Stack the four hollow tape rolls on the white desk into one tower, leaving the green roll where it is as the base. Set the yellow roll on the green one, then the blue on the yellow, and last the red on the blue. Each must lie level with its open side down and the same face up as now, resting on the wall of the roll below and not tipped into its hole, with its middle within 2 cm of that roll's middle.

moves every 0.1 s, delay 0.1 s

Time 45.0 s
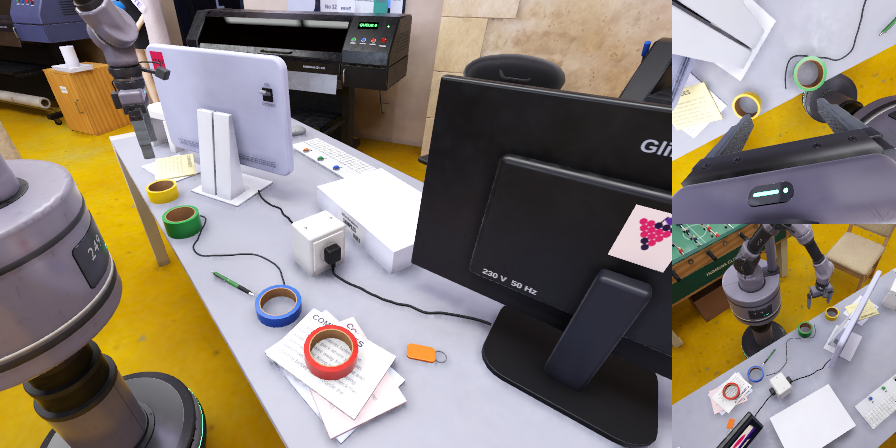C535 R382594463500600500536500407110e369464415

hold
R498503504
R494509510
R489516518
R485523525
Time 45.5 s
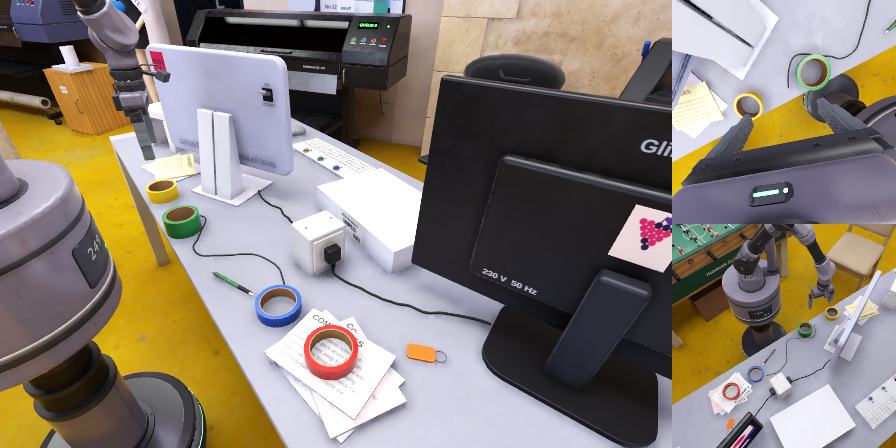C535 R379598468500600500536500407110e368468419

R482528529
R481532530
R482534529
R484536528
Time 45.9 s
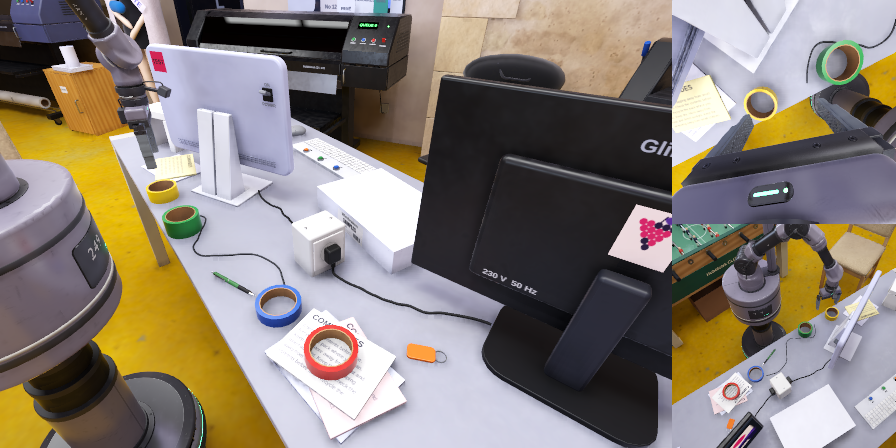C535 R371612481500600499536499407110e365481433

R485537526
R486537523
R490531517
R493523511
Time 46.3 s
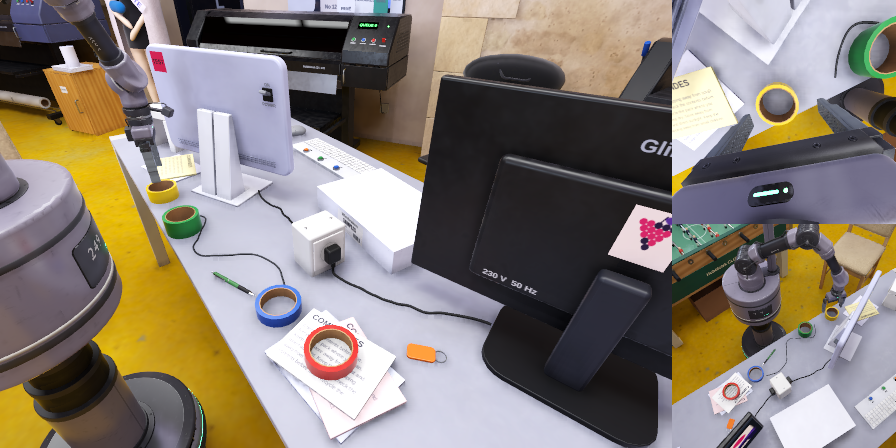C535 R365627490500600499536499407110e362495443

R496513507
R499505503
hold
hold
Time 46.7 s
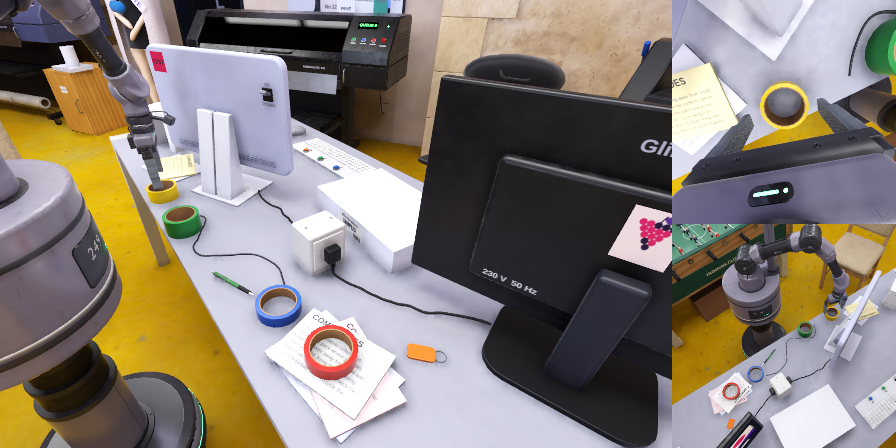C535 R364631492500600500536500407110e361499445

R500501500
R500507500
R500515500
R500520500
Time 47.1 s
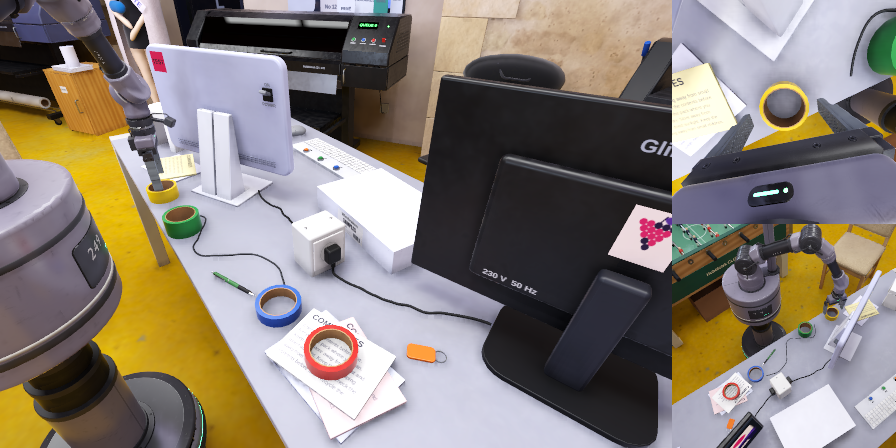C535 R364634492500600500536500407110e362501446

R500522500
R500519500
R500514499
R500507500
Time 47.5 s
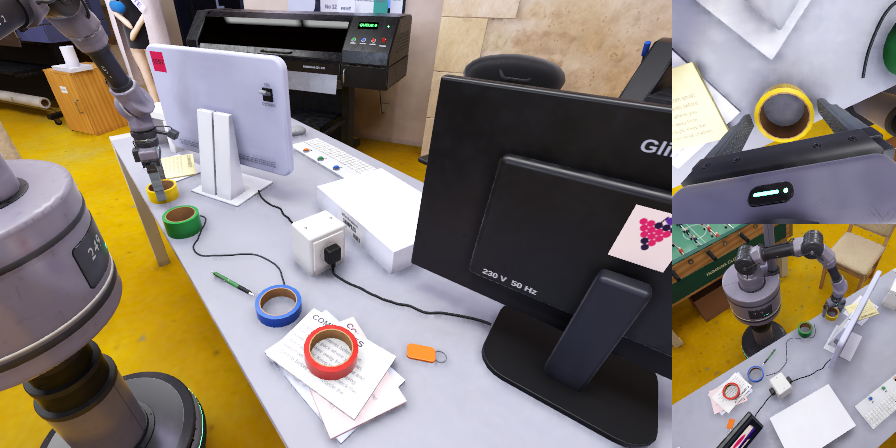C535 R364643492500600500536500407110e362508448

hold
hold
R500500500500500500496
hold
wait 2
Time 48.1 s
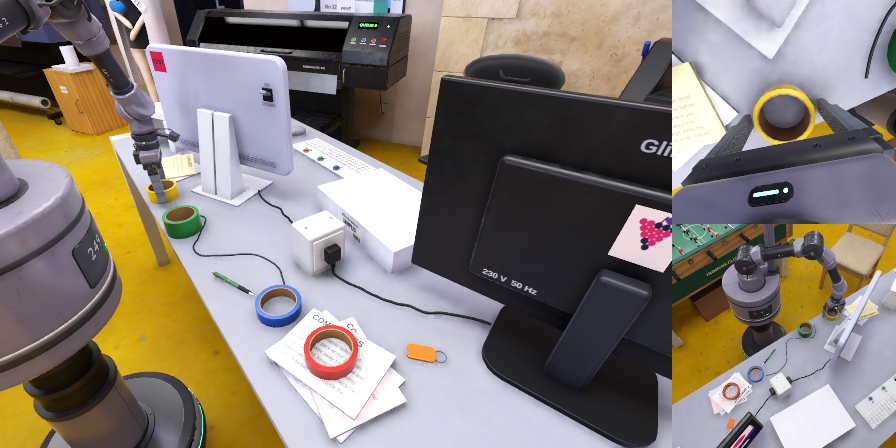C535 R364643492500600500536500407110e362508448

R500500500500500500496
hold
R500500500500500500496
hold
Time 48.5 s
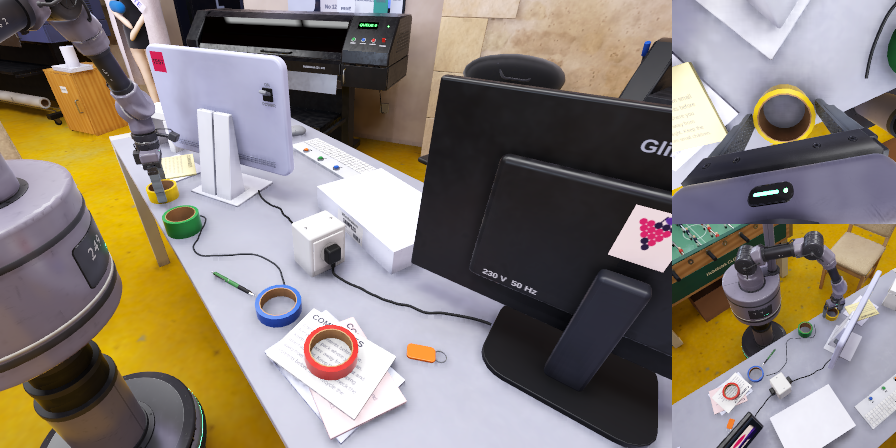C535 R364643492500600500536500407099e362508448

R500500500500500500496
hold
R500500500500500500496
hold
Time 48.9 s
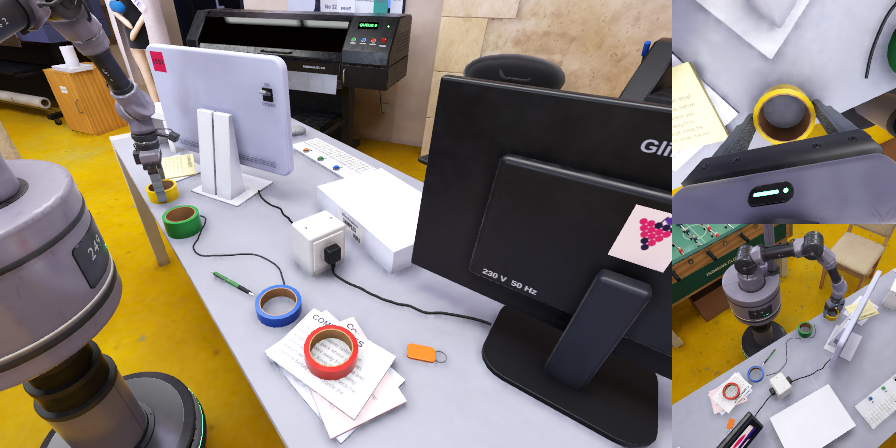C535 R364643492500600500536500407091e362508448

R500500500500500500496
hold
R500500500500500500496
hold
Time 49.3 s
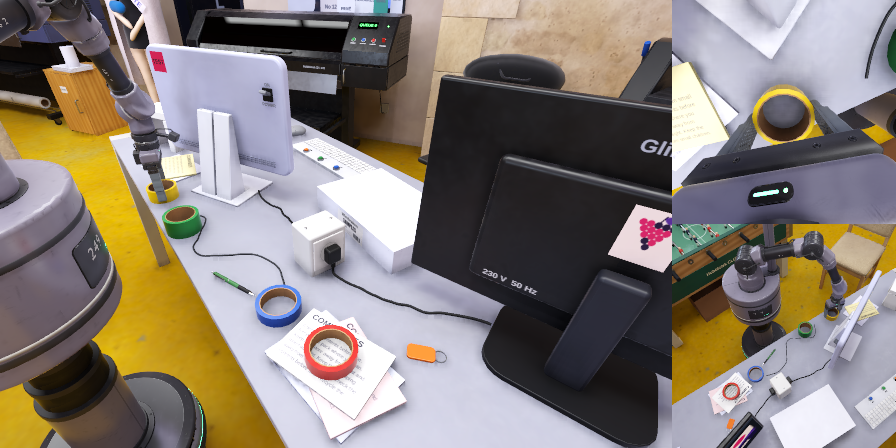C535 R364643492500600500536500407086e362508448

R500500500500500500496
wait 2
R501490500
R501477499
R505465493
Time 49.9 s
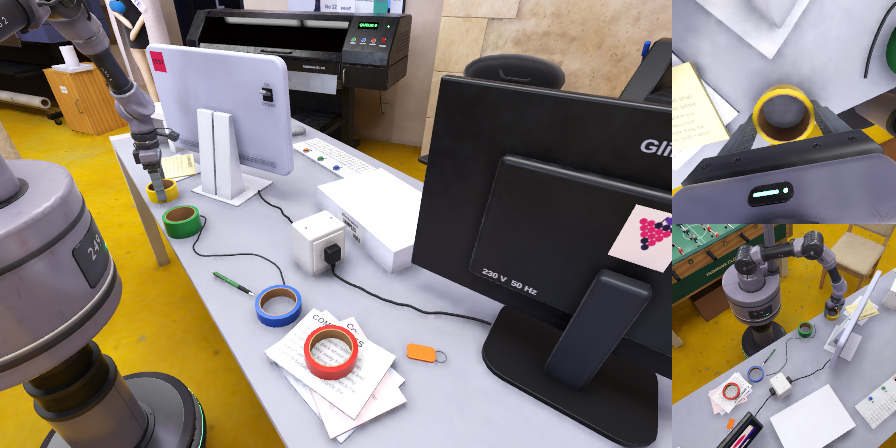C535 R365640492500600500536500407086e362504447

R510460485
R518466474
R525477464
R530489458
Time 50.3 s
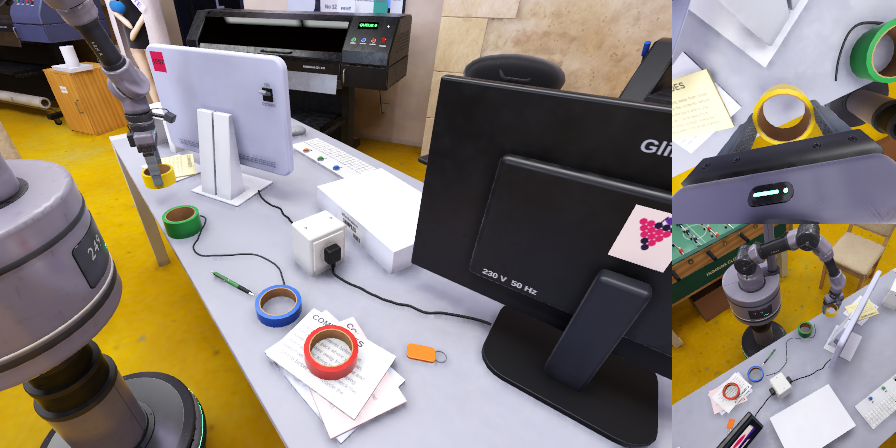C535 R371625483500600501536501407086e367488438

R531497456
R531500455
R531500455
R531500456
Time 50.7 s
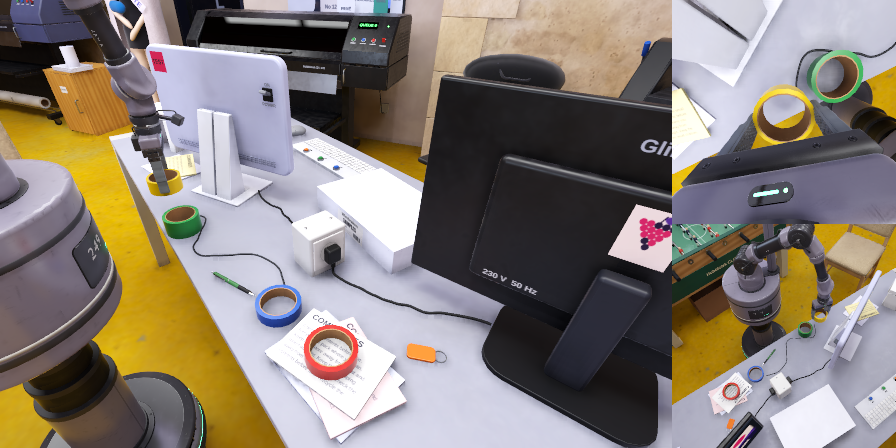C535 R384623464499600501536501407086e377481431

R529501460
R522501469
R515500478
R508500488
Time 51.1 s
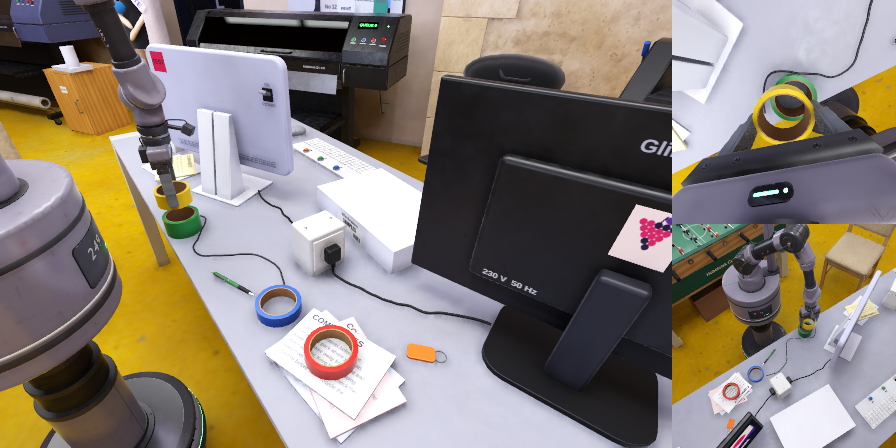C535 R395623449500600501536501407086e385479426

hold
hold
hold
R500506500
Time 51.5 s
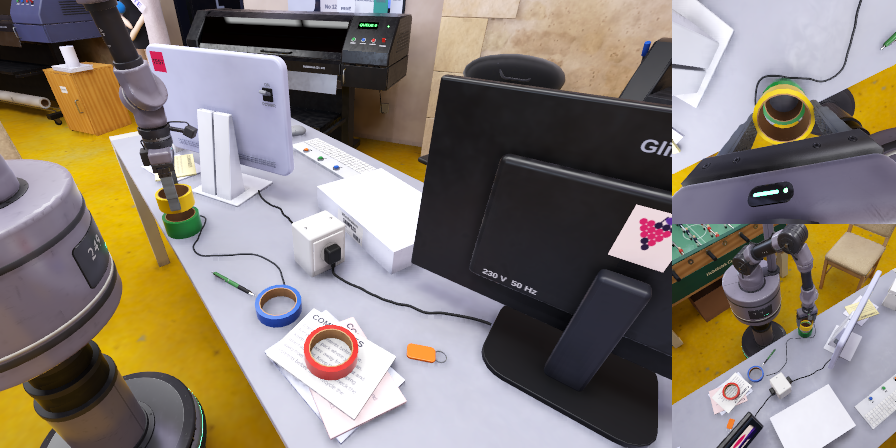C535 R397623447500600500536500407086e386479425

R500512500
R500514501
R500512501
R500510500
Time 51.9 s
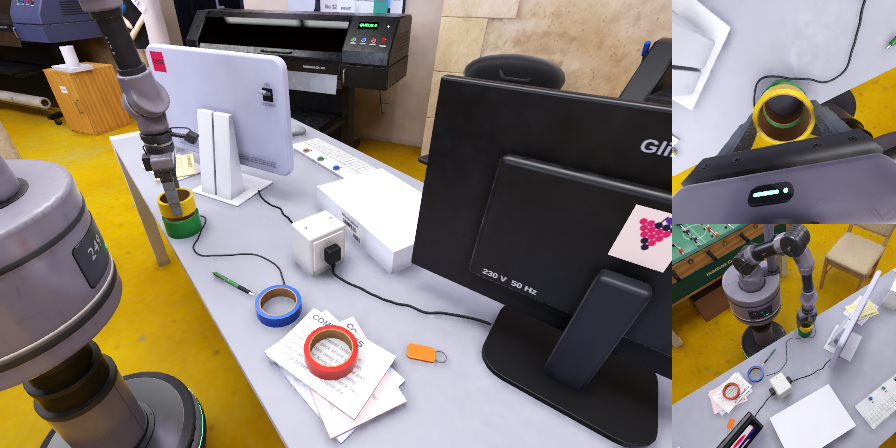C535 R397628447500600500536500407086e387484429

R501507500
R501504500
R500501500
hold
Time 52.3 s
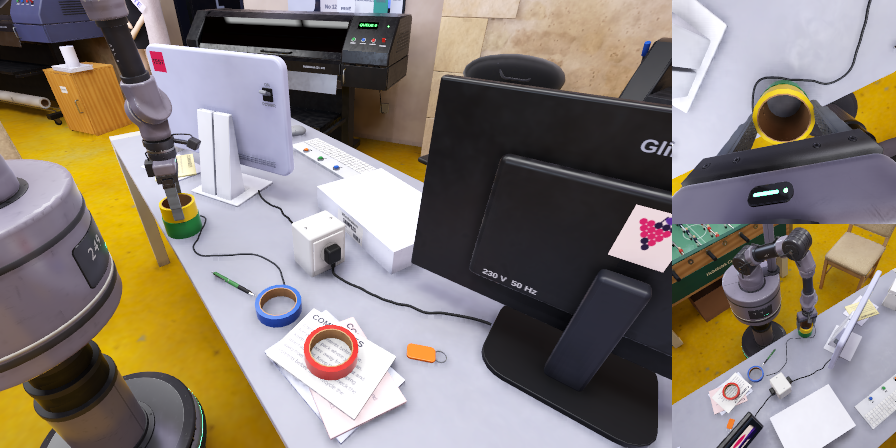C535 R397631447500600500536500407086e388485430

hold
R500501500500500500524
hold
hold
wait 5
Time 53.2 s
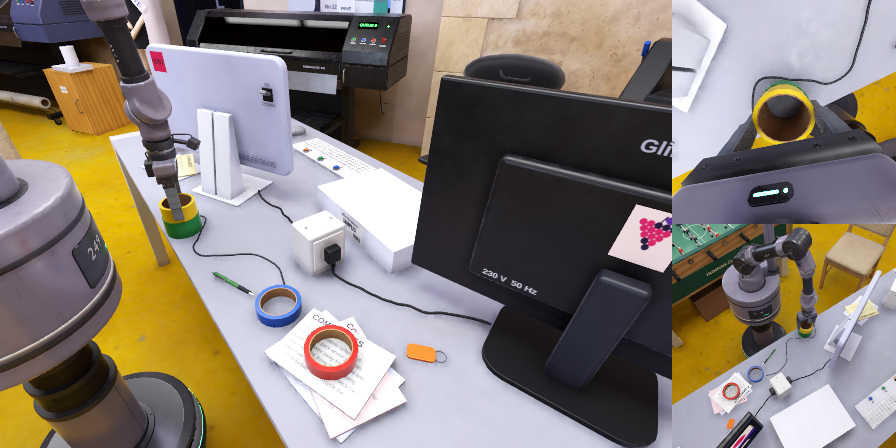C535 R397631447500600500536500407100e388485430

hold
hold
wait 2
R500489500500501500500
R502478498500502500500
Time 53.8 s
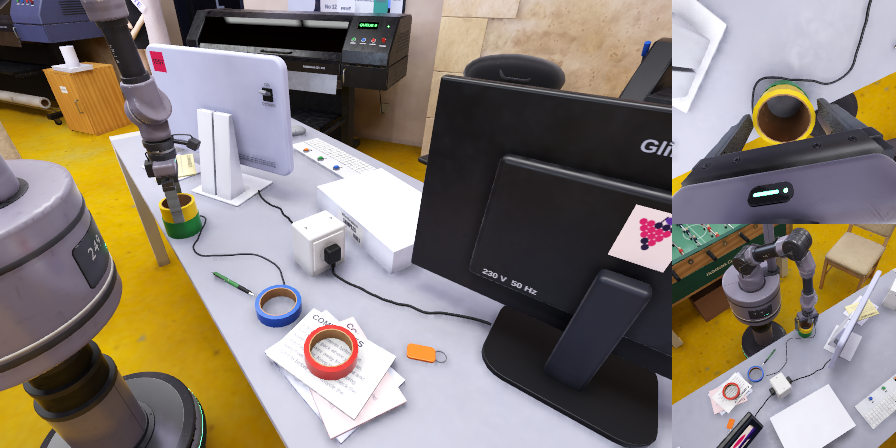C535 R397629447500600500535500406110e388484429

R511472489500503500500
R521473479500504500500
R530483471500505500500
R536494465499505500500
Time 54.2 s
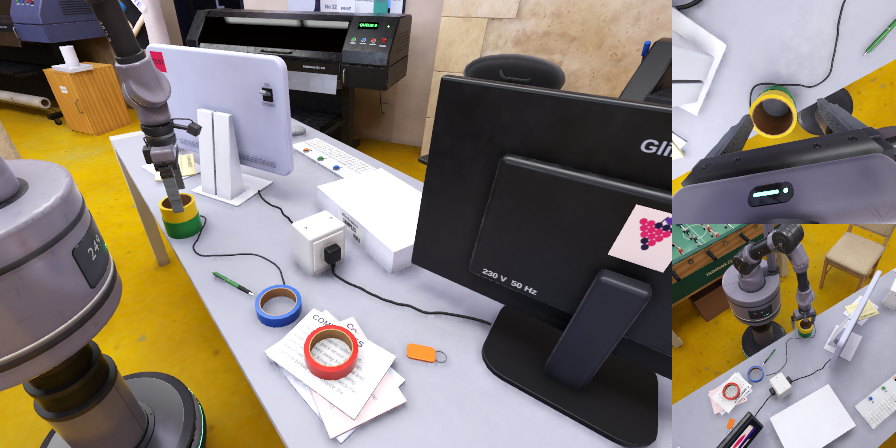C535 R405618439500600501530501405110e391474418

R539500463499504500500
R540501462499504500500
R540500461499505499500
R539500462499505499500
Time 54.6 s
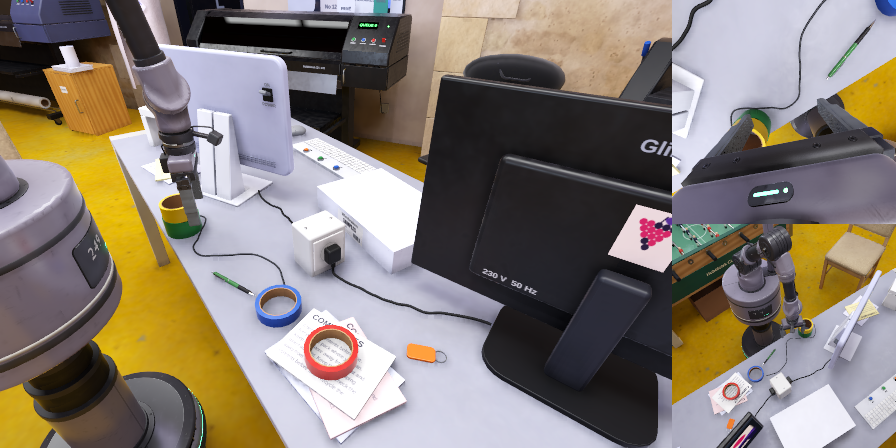C535 R422618422499600501523501403110e404474406

R539501462499505499500
R540501462499505499500
R540500462499504499500
R539501462499504499500
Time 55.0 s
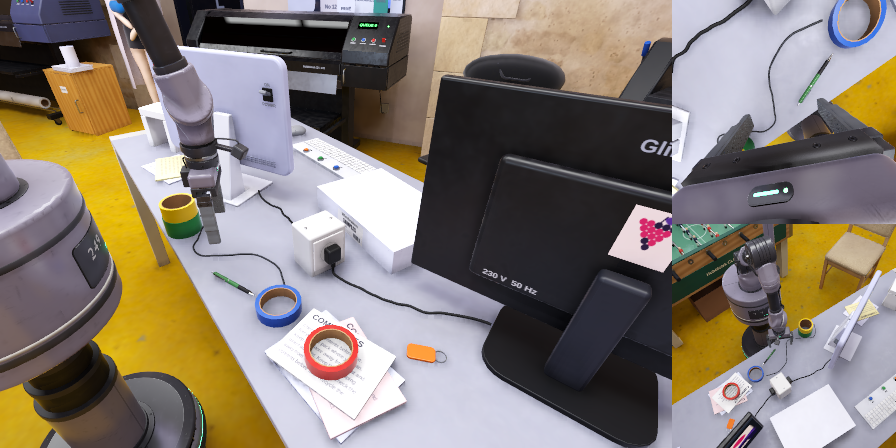C535 R440618406499600501516501401110e414476393

R539503462499505499500
R540506462499505499500
R539511462498505499500
R537516463498505499500
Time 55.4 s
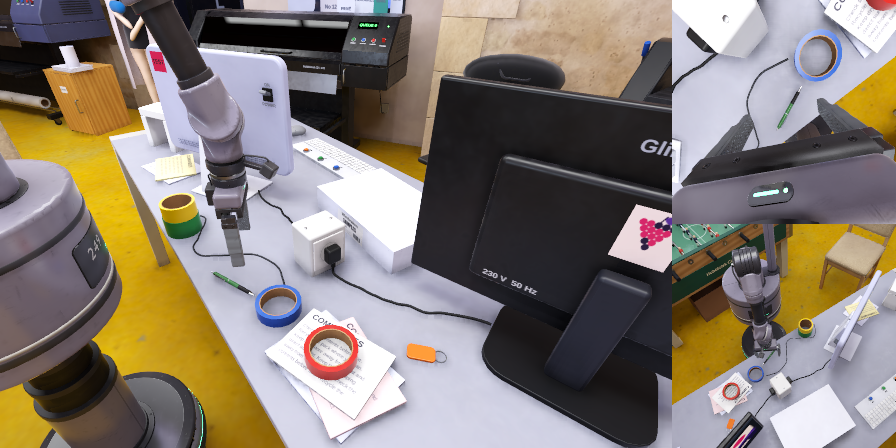C535 R457621389499600501509501400110e423481381

R535520466499505499500
R532523470499504499500
R524521477499503499500
R516515485499502499500
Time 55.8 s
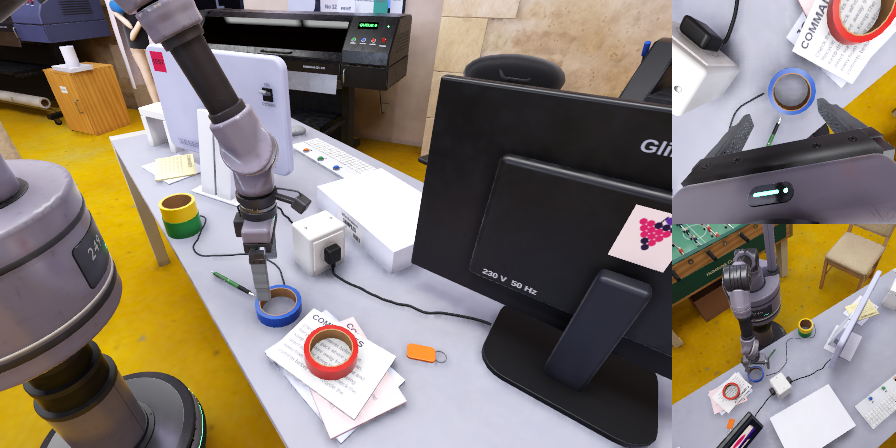C535 R470630377499600500503501400110e431492373

R508508492
R503503497
hold
hold
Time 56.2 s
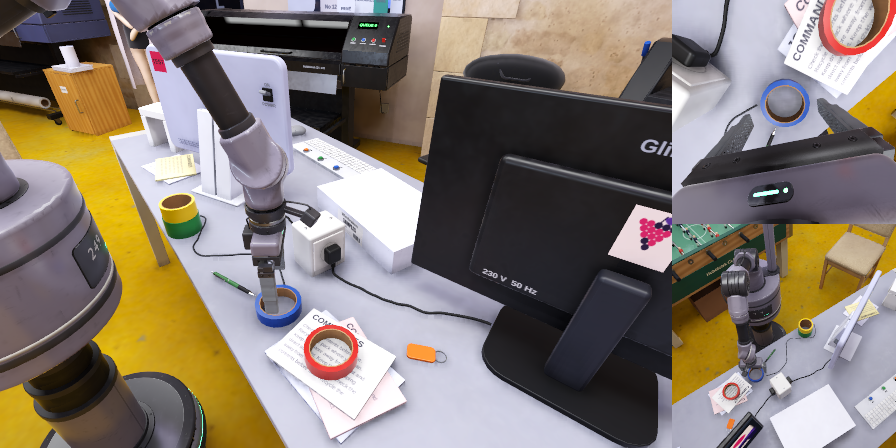C535 R472632374500600500502500400110e433494372

R500508500
R500516499
R501522499
R501523499
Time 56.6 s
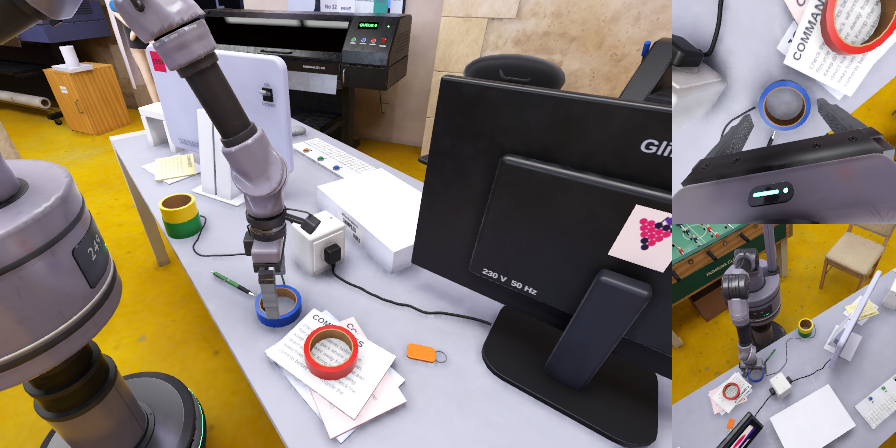C535 R472638374500600500502500400110e435499372

R500520500
R500514500
R500508500
R500502500
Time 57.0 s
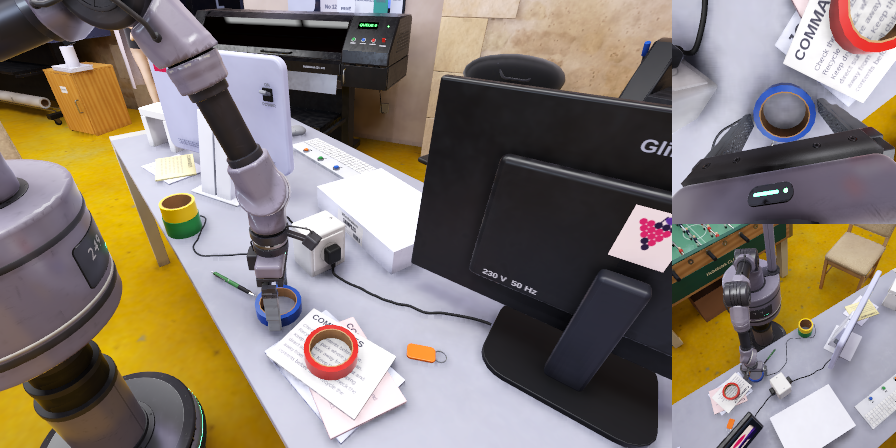C535 R472645374500600500502500400110e437505372

hold
R500500500500500500496
hold
hold
hold
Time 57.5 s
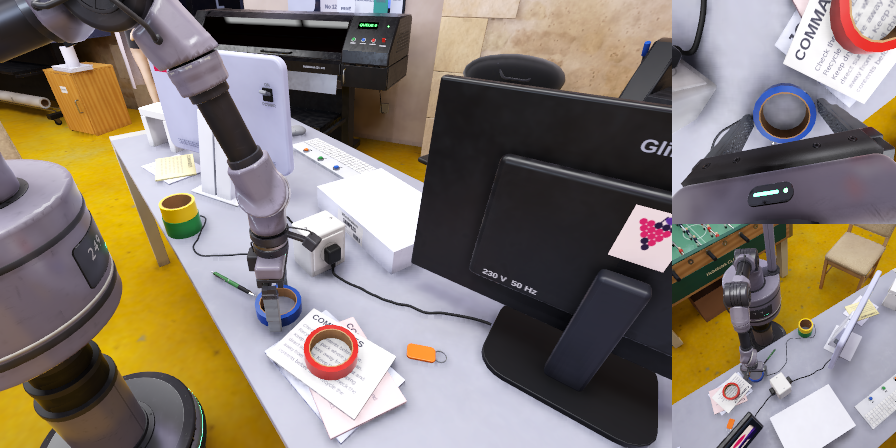C535 R472645374500600500502500400107e437505372

R500500500500500500496
hold
R500500500500500500496
hold
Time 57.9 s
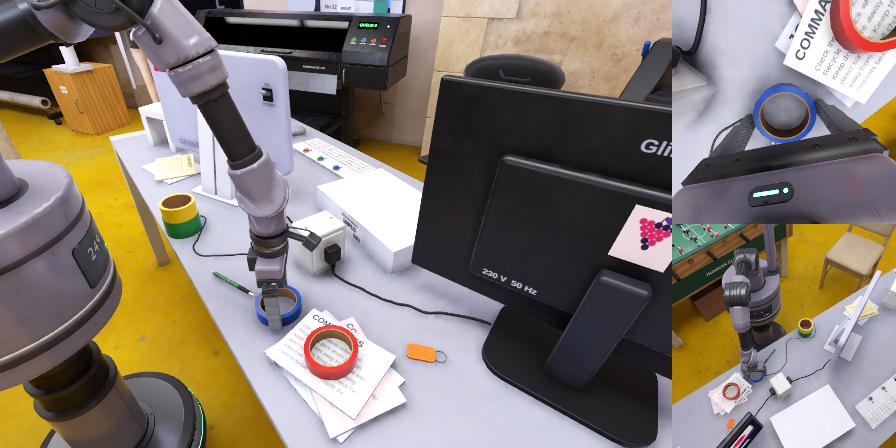C535 R472645374500600500502500400099e437505372

R500500500500500500496
hold
R500500500500500500496
hold
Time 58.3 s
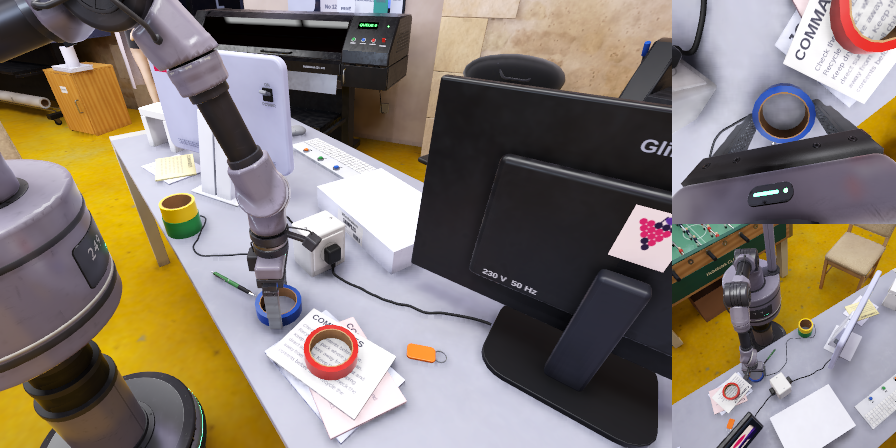C535 R472645374500600500502500400095e437505372

R500500500500500500496
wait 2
R500490500
R499478500
R496466503
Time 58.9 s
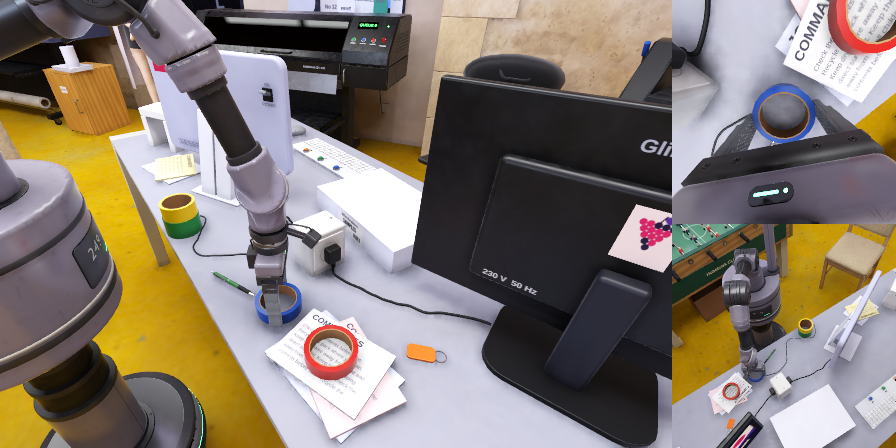C535 R472640374500600500502500400094e436501372

R493457507
R486456514
R479461521
R472471527
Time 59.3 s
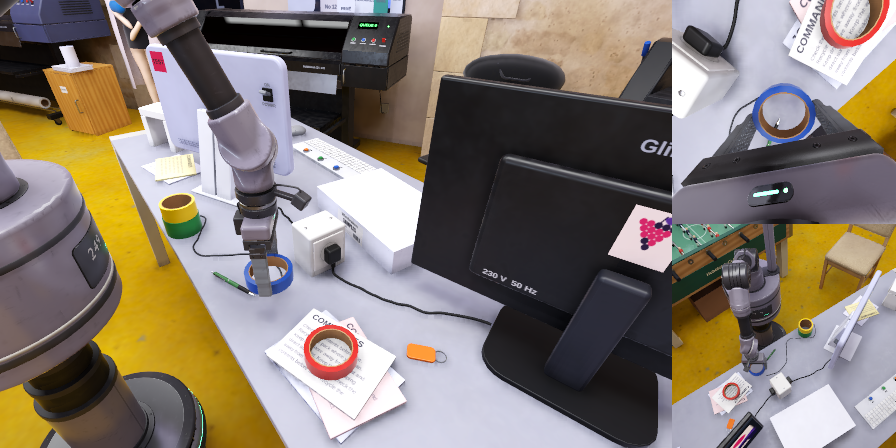C535 R466621380501600499502499400094e426484375

R466481532
R463491536501500501500
R462497537
R462499537
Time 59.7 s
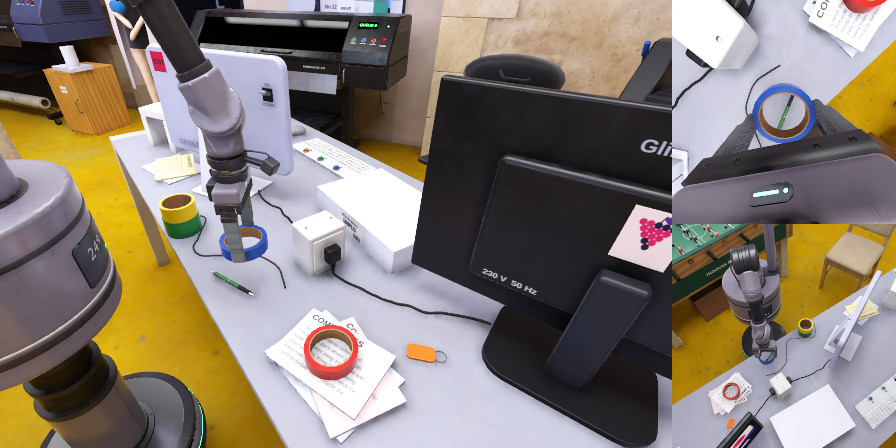C535 R451616395501600499502499400094e417476385

R462500536
R462501536
R462500537
R462500537
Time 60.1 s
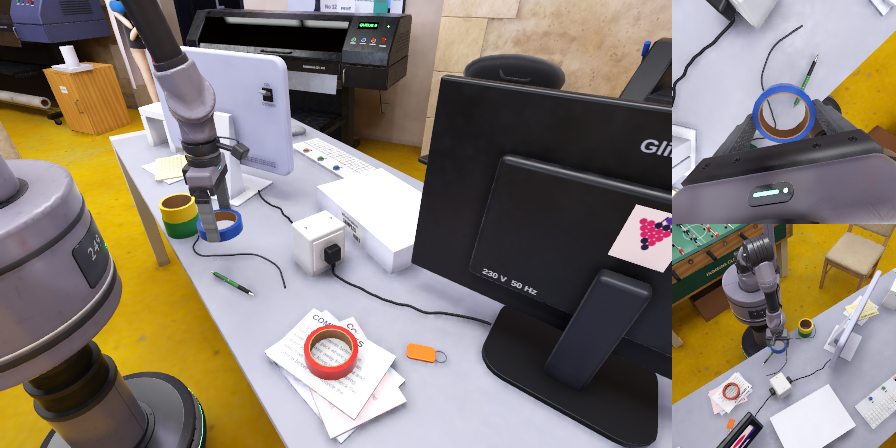C535 R434616411501600499502499400094e409473397

R462500537
R461500537
R462500537
R462500536
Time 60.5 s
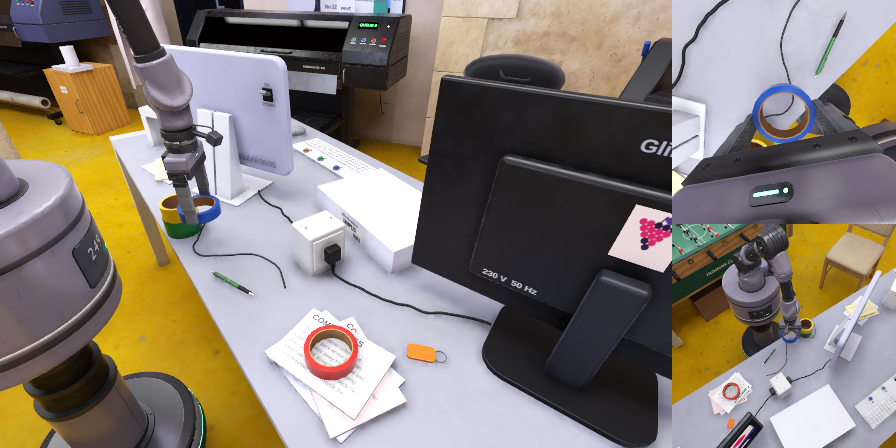C535 R417616427501600499502499400094e399473409

R461500536
R462500536
R466500533
R474500526
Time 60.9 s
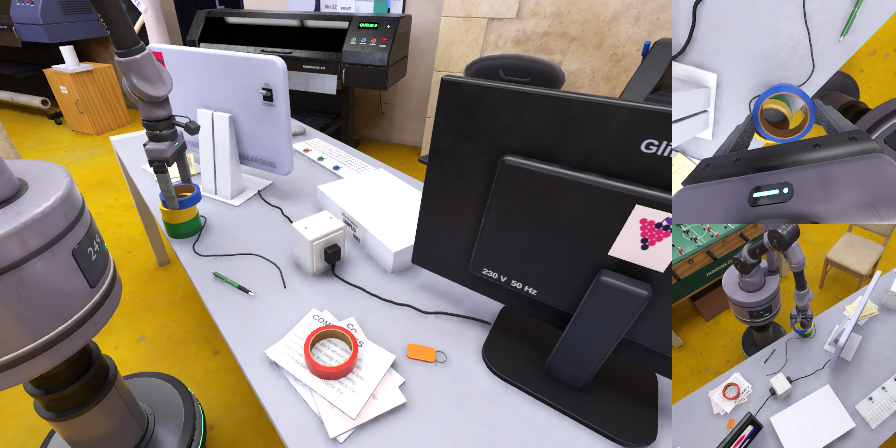C535 R402616442501600499502499400094e387473419

R481500517
R490501509
hold
R500500501
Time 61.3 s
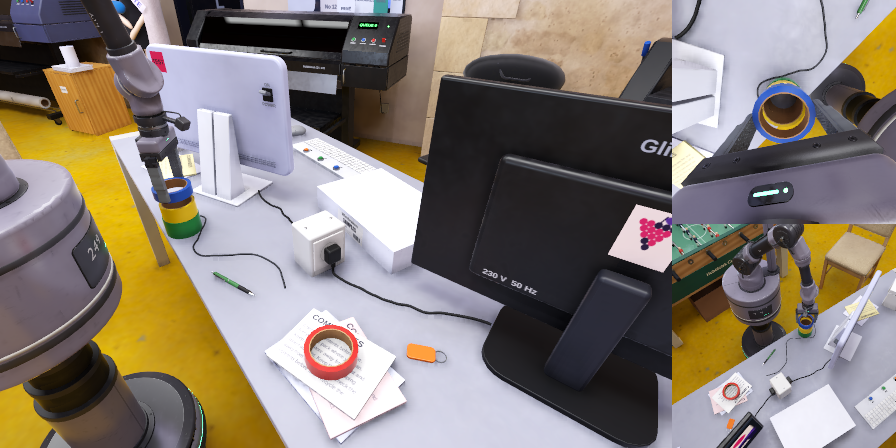C535 R397616447500600500502500400094e384474421

hold
R499501500
R500506500
R500512501
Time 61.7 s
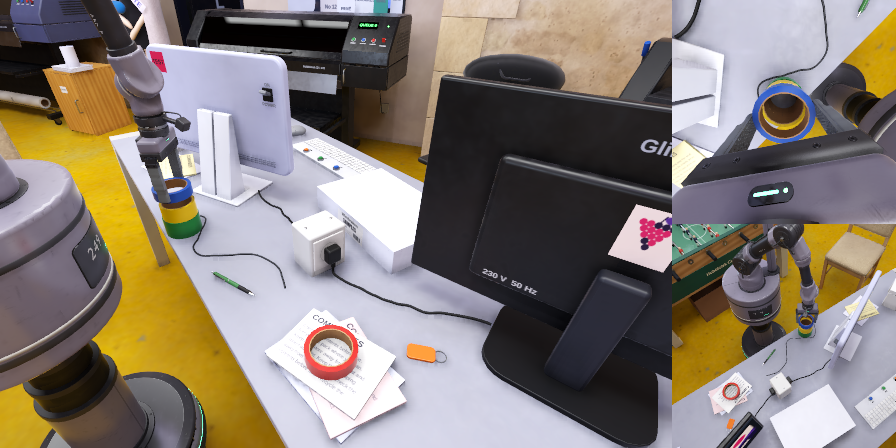C535 R396617447500600500502500400094e384475422

R499512501
R499510501
R500505500
hold
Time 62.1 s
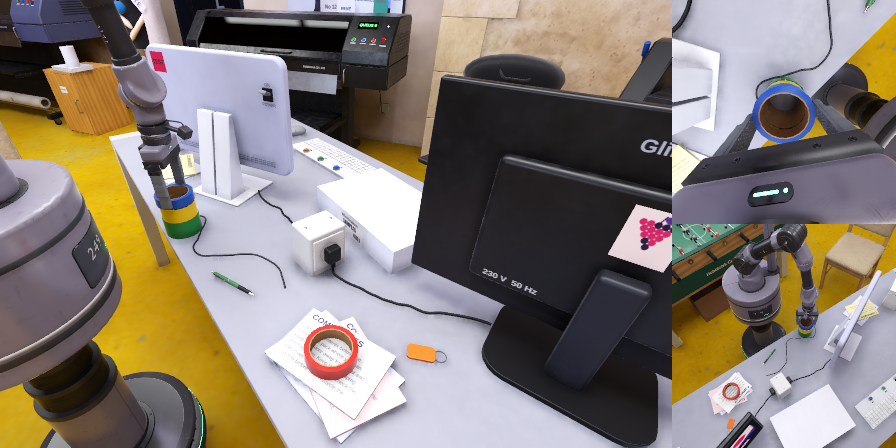C535 R396622447500600500502500400094e385478425

hold
hold
R500500500500500500515
hold
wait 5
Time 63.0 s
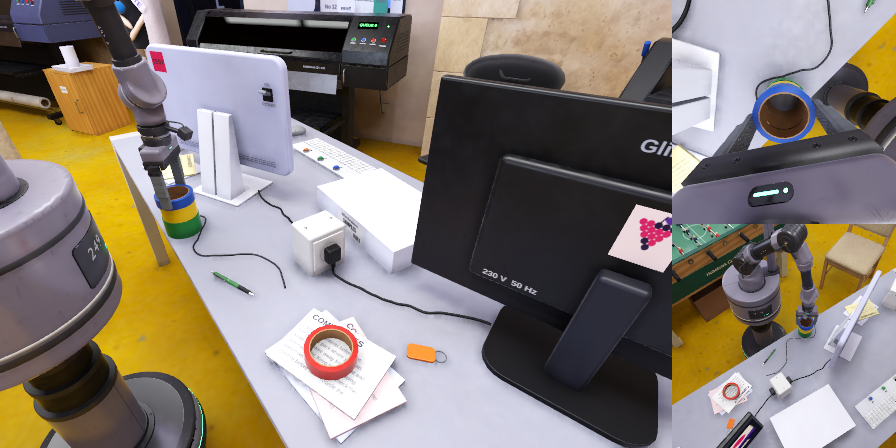C535 R396622447500600500502500400109e385478425

hold
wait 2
R500490500
R502481498
R512479487
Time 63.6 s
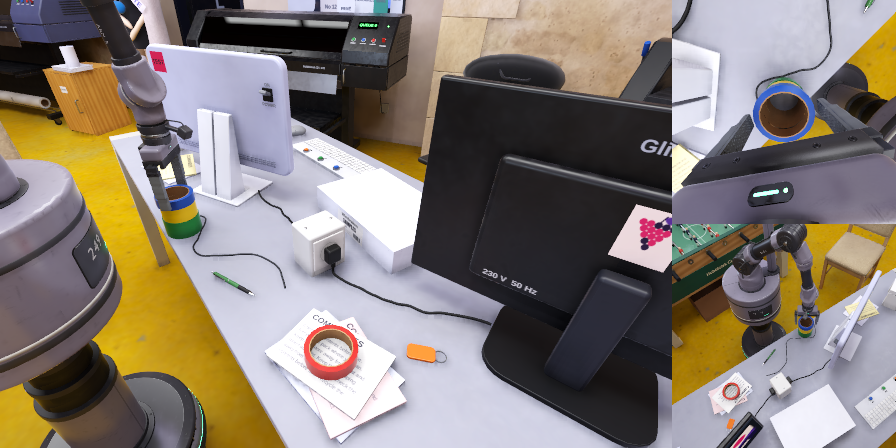C535 R396619447500600500502500400109e384474422

R523482477
R531490470
R535498465
R537501463
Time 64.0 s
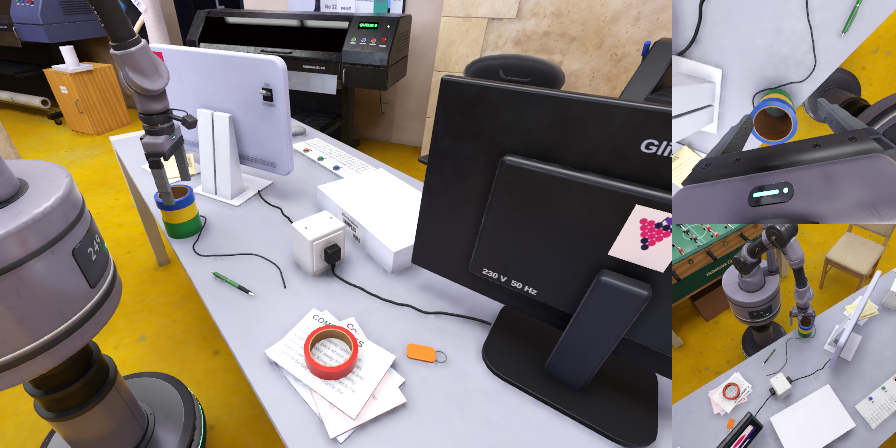C535 R407612436499600501502501400109e392470411

R537502463
R537502463
R537501463
R537501462
